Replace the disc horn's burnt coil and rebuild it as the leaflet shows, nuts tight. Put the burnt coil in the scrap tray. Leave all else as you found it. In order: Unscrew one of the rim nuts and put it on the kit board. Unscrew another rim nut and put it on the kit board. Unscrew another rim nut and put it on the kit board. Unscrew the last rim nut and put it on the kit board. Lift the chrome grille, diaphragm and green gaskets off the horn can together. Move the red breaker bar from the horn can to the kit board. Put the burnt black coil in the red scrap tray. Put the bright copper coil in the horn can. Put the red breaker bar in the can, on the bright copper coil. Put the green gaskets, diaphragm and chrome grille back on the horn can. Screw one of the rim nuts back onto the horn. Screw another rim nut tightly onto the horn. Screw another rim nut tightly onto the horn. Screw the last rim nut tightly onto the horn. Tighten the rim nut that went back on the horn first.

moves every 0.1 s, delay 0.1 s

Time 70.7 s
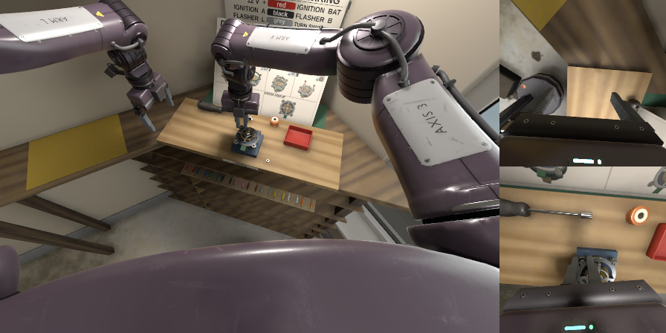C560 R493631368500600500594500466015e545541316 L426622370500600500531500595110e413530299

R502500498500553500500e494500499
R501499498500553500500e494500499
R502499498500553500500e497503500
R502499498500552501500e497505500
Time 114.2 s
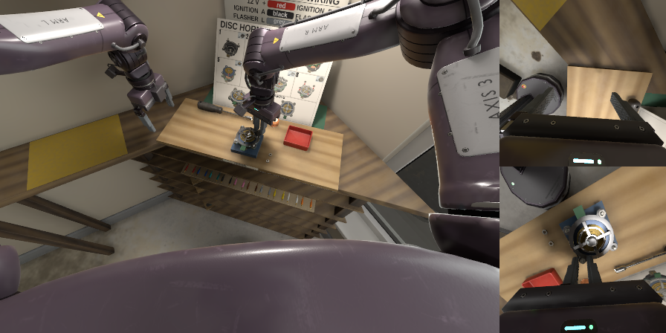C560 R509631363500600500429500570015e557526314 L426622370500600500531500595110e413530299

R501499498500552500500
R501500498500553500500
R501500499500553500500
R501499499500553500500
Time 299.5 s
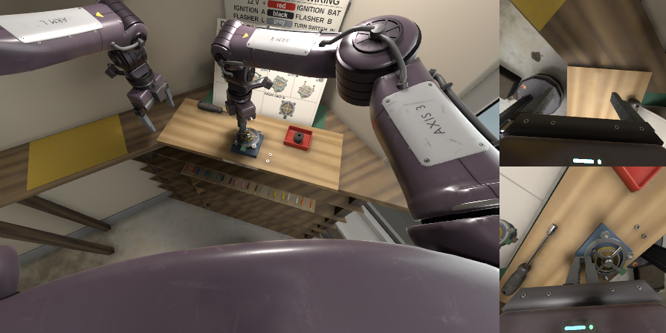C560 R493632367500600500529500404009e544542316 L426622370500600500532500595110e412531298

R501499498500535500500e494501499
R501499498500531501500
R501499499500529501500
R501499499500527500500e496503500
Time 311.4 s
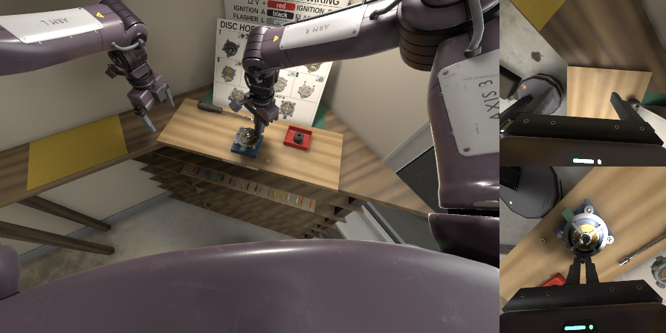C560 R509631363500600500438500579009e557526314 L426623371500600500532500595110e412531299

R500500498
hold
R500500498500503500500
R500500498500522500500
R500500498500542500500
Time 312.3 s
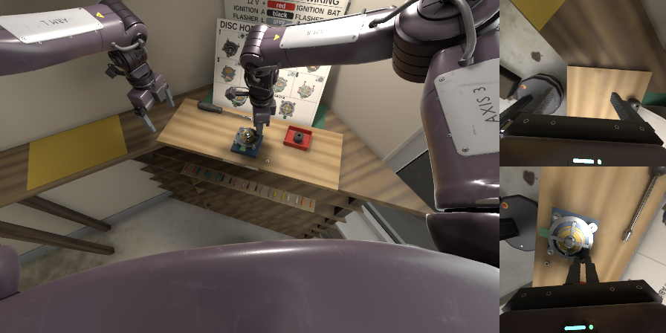C560 R508631363500600500516500599009e561533316 L426623371500600500532500595110e412531299

R501500498500553500500
R501500499500553500500
R501500499500553500500e498507501
R501500499500553500500
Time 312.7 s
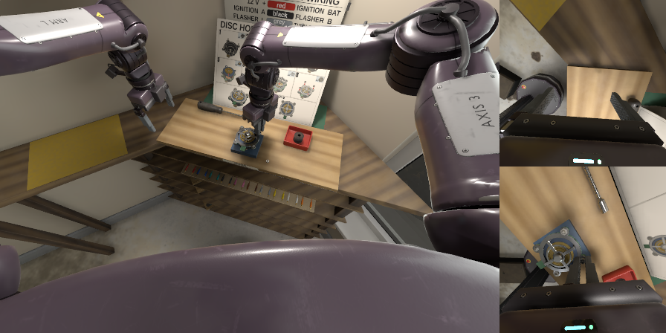C560 R508631363500600500576500565009e562538316 L426623371500600500532500595110e412531299

R501500499500553500500e495503501
R501500499500553500500e497499500
R501500499500552500500e497499500
R501499499500553500500e497500500
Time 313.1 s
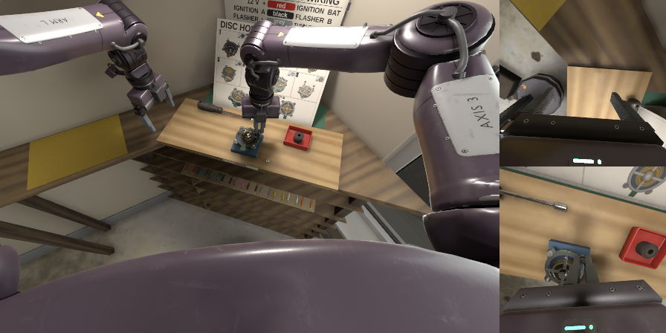C560 R508631363500600500598500480009e562538317 L426622371500600500532500595110e413531299

R501499499500553500500e496504501
R501499499500553500500e495503501
R501499499500553500500e495502501
R501499499500553500500e497500500
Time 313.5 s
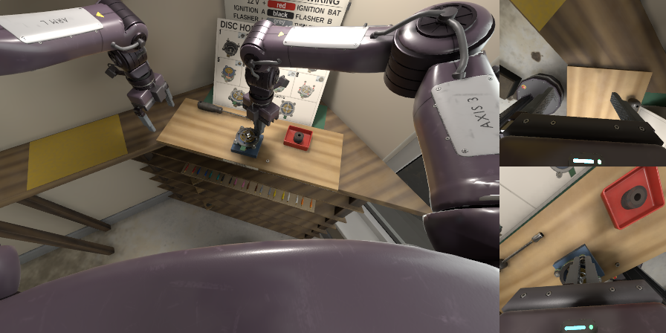C560 R508631363500600500554500416009e562538316 L426622371500600500532500595110e412530299

R502499498500552500500e497499500
R502499498500552500500e496503501
R501499499500553500500e496504501
R501499499500553500500e495504501
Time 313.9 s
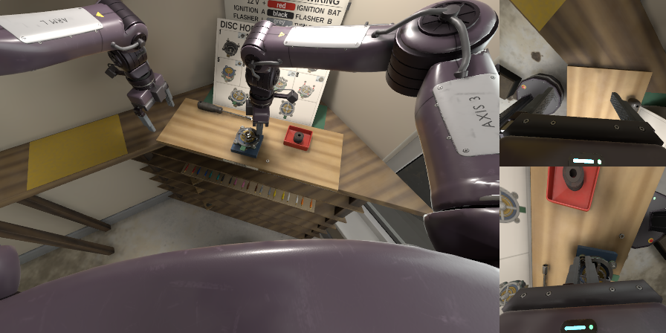C560 R509631362500600500477500403009e563538316 L426622371500600500532500595110e412531299

R501499499500552500500e494502501
R501499498500553500500e495502501
R501499498500553500500e494502501
R500499498500549500510
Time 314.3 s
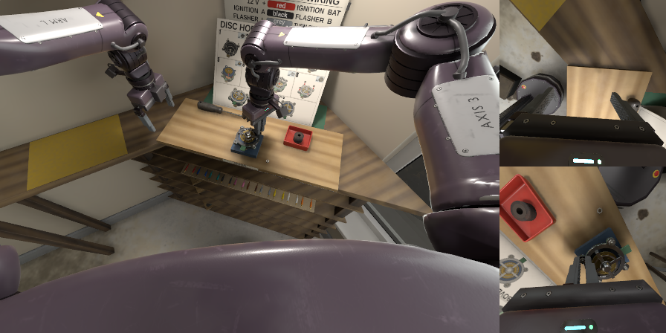C560 R509631363500600500414500449009e563538316 L426622370500600500532500595110e412531299

R500499498500532500506
R500500498500513500500
hold
R500499498
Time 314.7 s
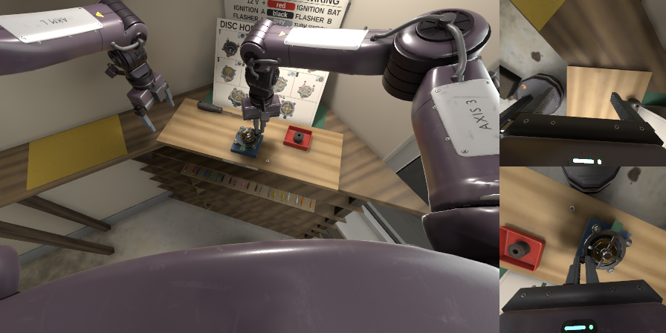C560 R508631362500600500401500486011e563540317 L426622370500600500532500595110e412531298

hold
hold
hold
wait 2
R501499499500478500500e493495500
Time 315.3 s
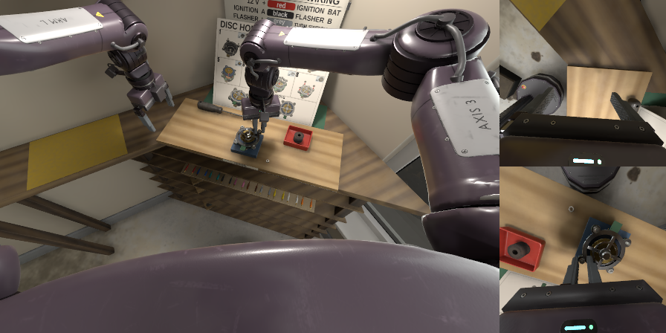C560 R508631362500600500401500486015e563540317 L426622371500600500532500595110e412531299

R501499499500456500500
R501499499500448501500e493489499
R501500498500447501500
R501499498500447500500
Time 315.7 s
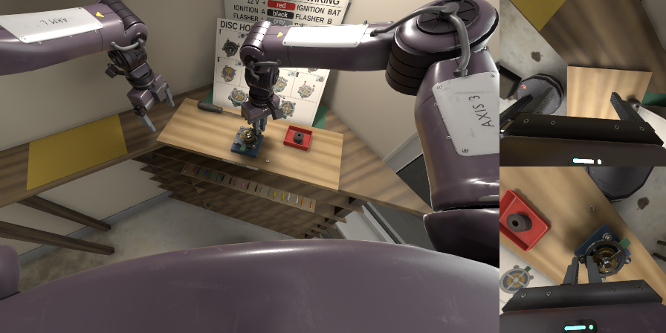C560 R509631363500600500428500430015e562535316 L426622371500600500532500595110e412531299

R501499499500447500500e489488498
R501499499500447500500
R501499498500448500500
R500499498500448500500e494499500
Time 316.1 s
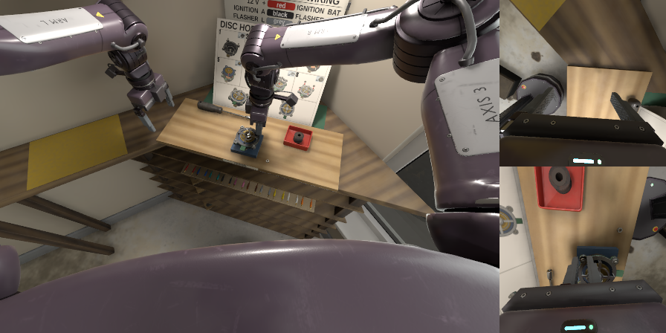C560 R509631363500600500491500400015e559530315 L426622370500600500532500595110e412531299

R501499499501448500500
R501500499500447500500e497504501
R501499499500447500500e499505501
R501500499500448501500e499504501
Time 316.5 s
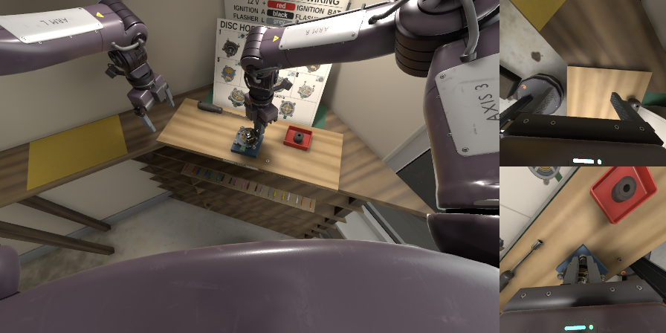C560 R508631362501600500572499431015e558529315 L426622371500600500532500595110e412531299

R501499499500447501500e497502501
R501499499500447500500e496503501
R501499499501448500500e496503501
R501499498500448500500e496501500
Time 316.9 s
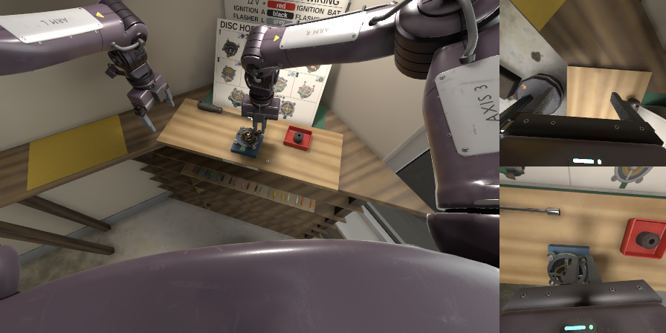C560 R508631363500600500600500504015e559529315 L426622371500600500532500595110e412531299

R501499498500447500500e497503501
R500499499500447500500e498504501
R501500499500447500500
R501499499500447500500e496500500
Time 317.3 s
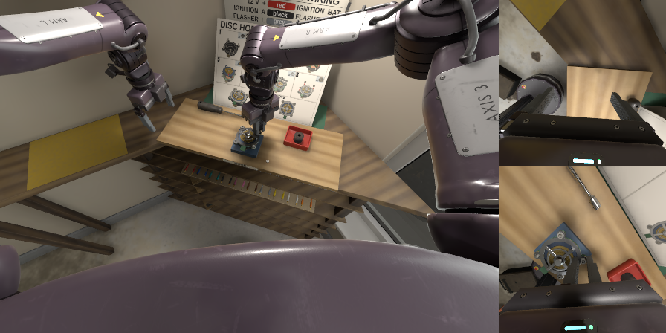C560 R508631363500600500567500575015e558529315 L426622371500600500532500595110e412531299

R501499499500448500500e499504501
R501500498500448500500e498504501
R501499499500447500500e497501500
R501499499500447500500e497503501
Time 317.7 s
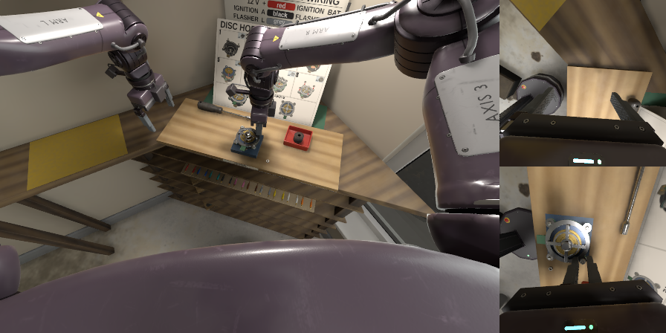C560 R508631362500600500493500600015e558529315 L426622370500600500532500595110e412531299

R501499498500451500485
R501500498499469500500
R501499499500487500500
hold
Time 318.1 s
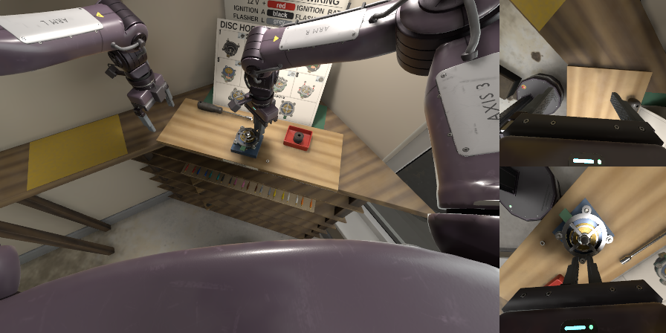C560 R508631363500600500439500579015e557527314 L426622371500600500532500595110e412531299

hold
hold
hold
hold
R501499498500522500500
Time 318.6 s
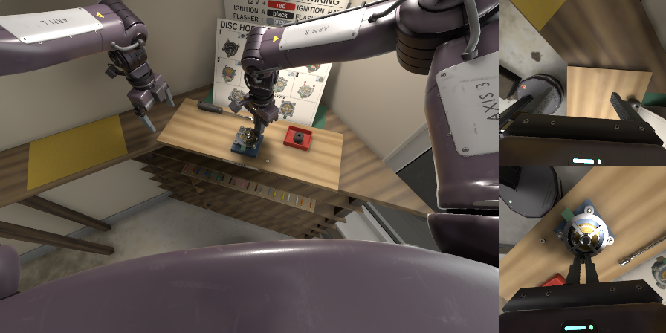C560 R509631363500600500438500579009e558527314 L426623371500600500532500595110e412531299

R501499498500545500500
R501500499500553501500
R501500499500552501500
R501499499500552500500
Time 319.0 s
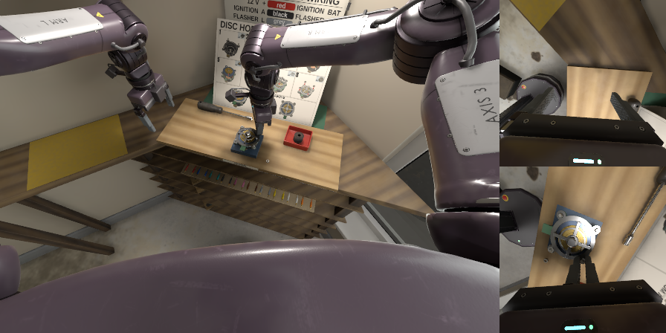C560 R508631362500600500506500600009e561533316 L426623371500600500532500595110e412531299

R501499499500553500500
R500500499500553500500
R500500498500553500500e499507501
R500500498500552500500
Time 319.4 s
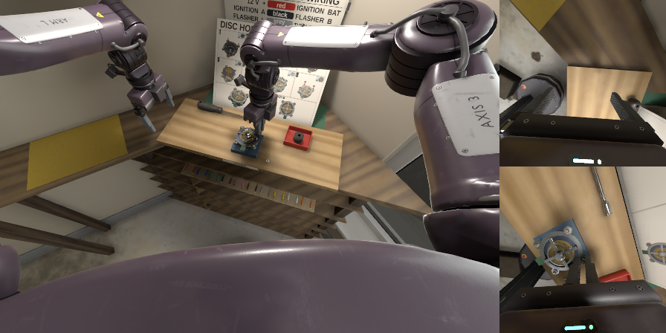C560 R508631363500600500577500564009e562538316 L426622370500600500532500595110e412531298

R500499498500552500500e495503501
R500500498500553500500e496499500
R500500498500553500500e497500500
R500500498500552500500e496504501
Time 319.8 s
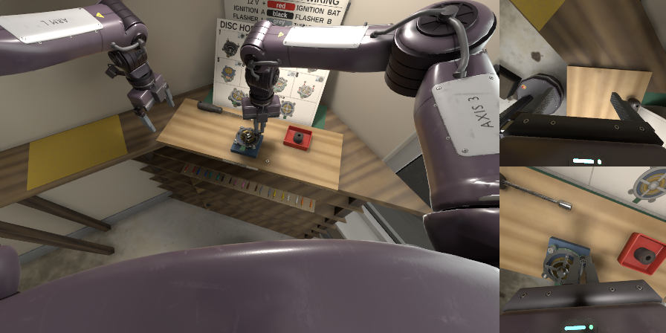C560 R509631363500600500599500490009e562538316 L426623370500600500532500595110e412531299

R500500498500552500500e496505501
R500500498500553500500e496500500
R500499498500553500500
R500499498500553500500e496503501
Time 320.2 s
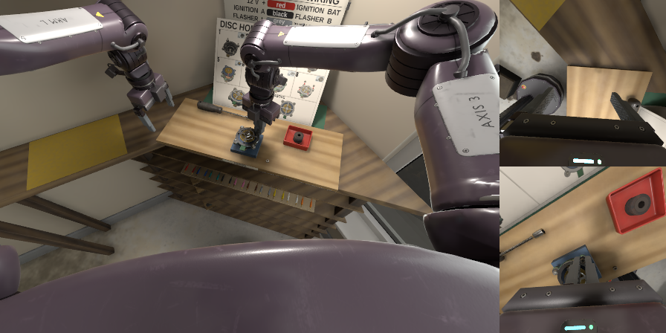C560 R509631363500600500562500422009e562538316 L426622371500600500532500595110e412530299

R500500498500553500500e495498500
R500500498500552500500
R500500498500553500500e495503501
R500500499500553500500e496499500
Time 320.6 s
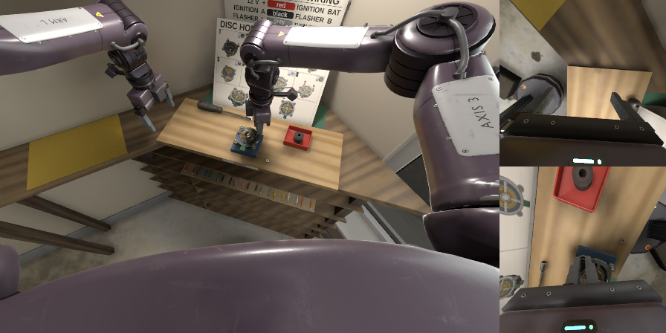C560 R508631363500600500497500400009e562538317 L426622371500600500532500595110e412531299

R500499499500553500500e497500500
R500499499500553500500e498501500
R500500499500553500500e496504501
R501500499500552500500e498501500
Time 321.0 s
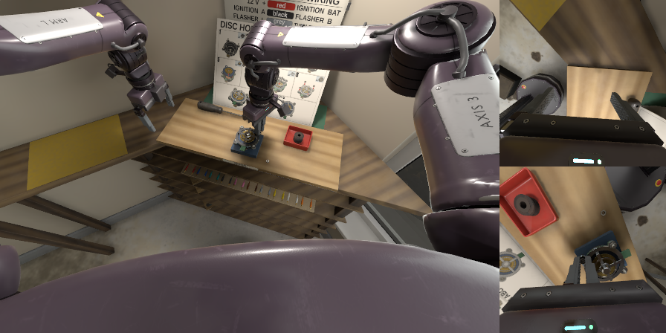C560 R508631363500600500419500441009e562538316 L426623371500600500532500595110e412531299

R501500498500549500510
R501499498500532500506
R501500499500513500500
hold
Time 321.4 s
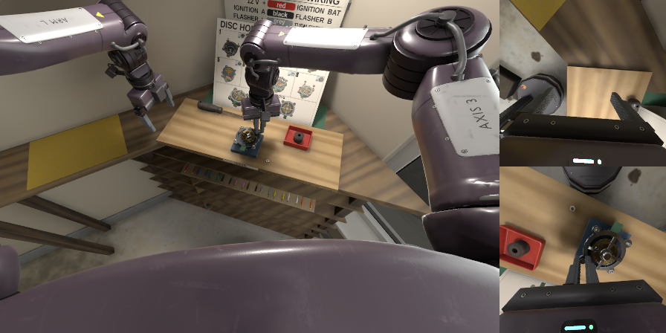C560 R508631363500600500401500486009e562540317 L426622371500600500532500595110e412531299

hold
hold
R501499498
hold
hold
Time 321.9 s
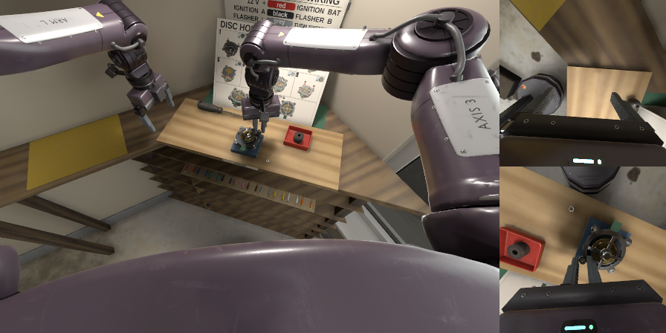C560 R508631362500600500401500486015e563540317 L426622371500600500532500595110e412531299

hold
hold
R501499499500478501500e494494500
R501499499500456501500
R501499499501448500500
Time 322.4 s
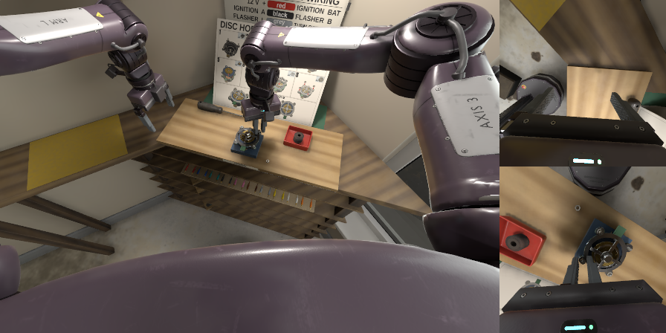C560 R508631363500600500411500455015e562537316 L426623370500600500532500595110e412531299

R501499498501447500500e491487498
R500499498500447500500
R500499499500447500500
R501500499500447500500
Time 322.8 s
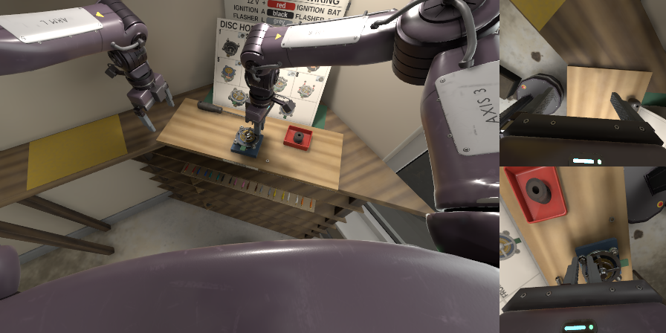C560 R508631363500600500471500404015e560531315 L426622371500600500532500595110e412531299

R501499498500447500500e493495499
R501499498500448500500e496500500
R501499499500448500500e497504501
R501499499500447500500
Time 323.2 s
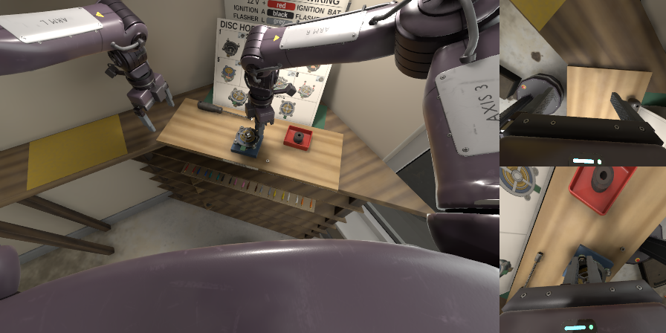C560 R508631362500600500549500413015e559529315 L426622371500600500532500595110e412531299

R501499499500447500500e498501500
R501499499501448500500e499504501
R501500499500448500500e498504501
R501499499500447500500e496502501
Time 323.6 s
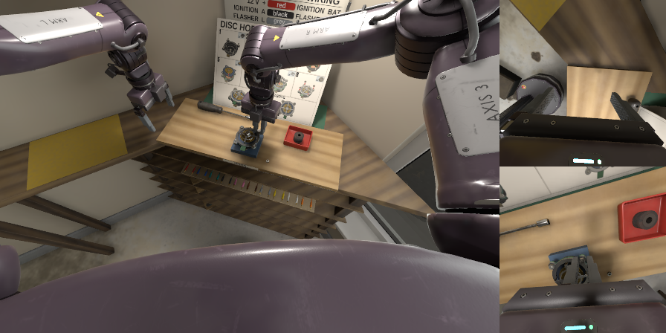C560 R509631363500600500597500474015e558529315 L426622371500600500532500595110e412531299

R501500498500447501500e497503501
R501500499500447501500e497503501
R501499499500447500500e494502501
R501499499500448500500e496503501
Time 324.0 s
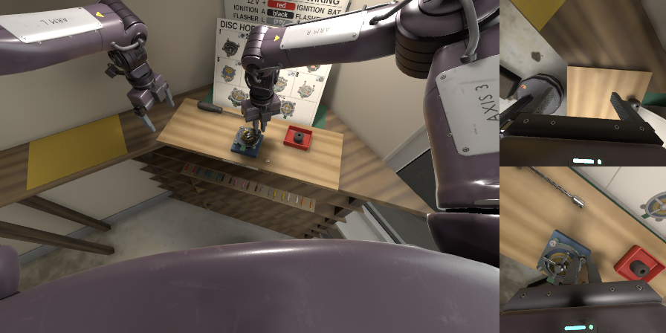C560 R509631363500600500590500543015e559529315 L426622371500600500532500595110e412531299

R501499498500448500500e497503501
R501499498500447500500e496503501
R500499499500447500500e498502500
R501499499500448501500e498503501
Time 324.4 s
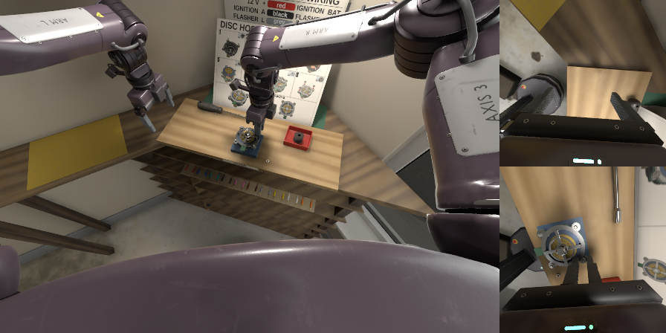C560 R508631362500600500523500597015e558529315 L426622371500600500532500595110e412531299

R501499499500447501500e496502501
R501500499500447500500e495501500
R501500498500451500485
R501499498500468500500
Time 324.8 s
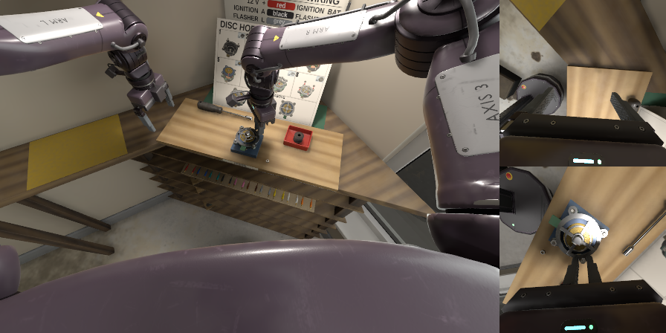C560 R509631362500600500447500585015e558528314 L426622371500600500532500595110e412530298

R500499499500487500500
hold
hold
hold
hold
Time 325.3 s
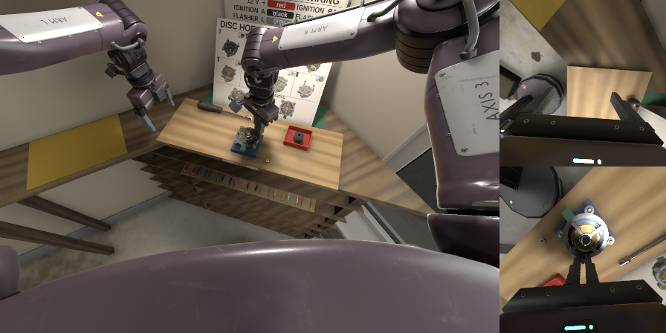C560 R508631363500600500438500578009e557527314 L426622371500600500532500595110e412530299

R501499498500522500500
R501499498500545500500
R501500499500553500500
R501500499500553500500
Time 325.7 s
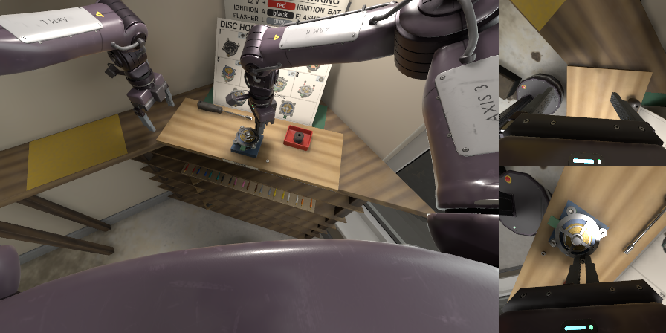C560 R508631363500600500487501599009e559531315 L426622371500600500532500595110e412530299

R501499498501552500500
R501499498501552500500
R500500499500553500500
R500500499500553500500
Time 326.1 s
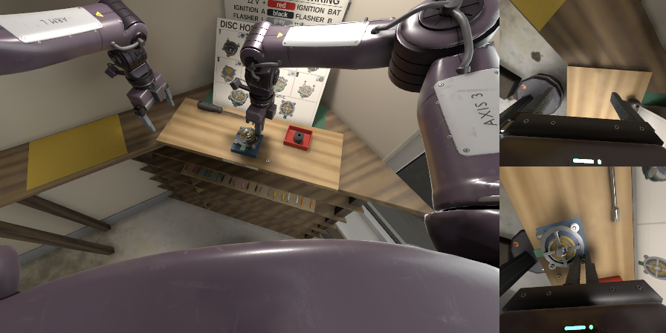C560 R509631362500600500554500584009e562535316 L426622370500600500532500595110e412530298

R500499498500552500500e498505501
R501499498500552500500e496498500
R501499498500553500500e497500500
R501499498500553500500e495502501
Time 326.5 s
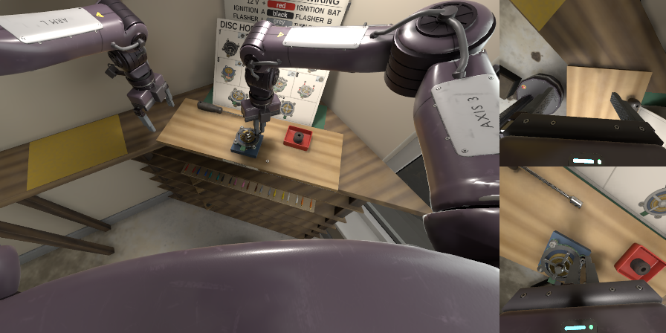C560 R509631362500600500598500521009e562538316 L426622370500600500532500595110e412530298

R500499499500553500500e495503501
R500499499500553500500e495503501
R501500499500553500500e496500500
R501500498500553500500
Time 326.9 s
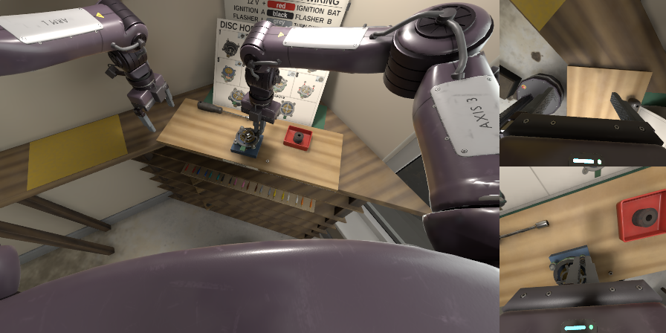C560 R508631363500600500576500435009e562538316 L426622370500600500532500595110e412531299

R501499498500552500500e497500500
R501499499500552500500
R501499499500553499500e494503501
R501500499500553500500e495502501
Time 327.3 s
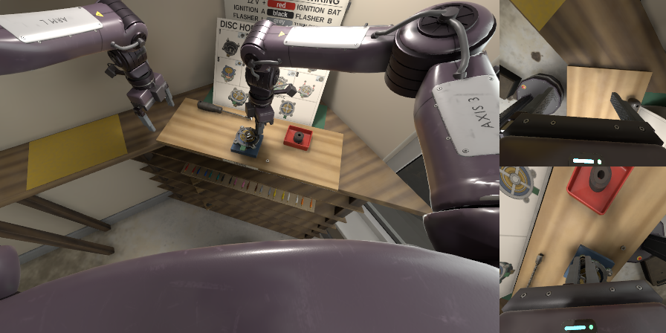C560 R508631363500600500507500400009e562539316 L426622371500600500532500595110e412530298

R501499498500553500500e497499500
R501499498500553500500e497500500
R500499499500553500500e495504501
R500499499500553500500e494502501
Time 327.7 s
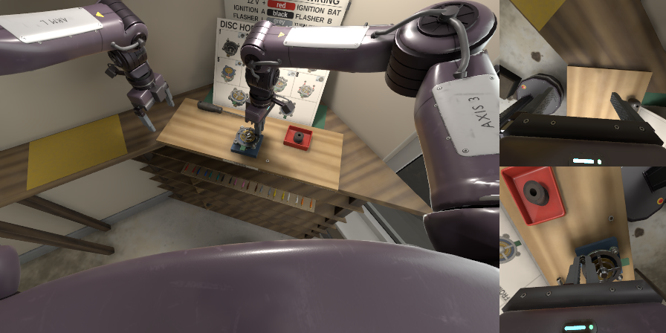C560 R508631363500600500433500426009e562539316 L426622371500600500532500595110e412531299

R501500498500553500500
R501500498500549500510e498501500
R501500498500531500506
R500499498500512500500
